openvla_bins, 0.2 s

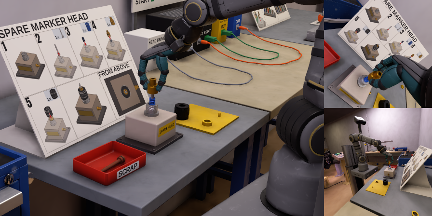R -21 -53 1256, -5 93 36, -84 -23 49, 18, tips 13 23 104, 20 54 106, 6 54 105. Base. Camera 536, 5 -93 -36

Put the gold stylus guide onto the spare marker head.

128 137 131 128 128 128 10 128 128 128 128 128 128 128 128 128 128 128 128
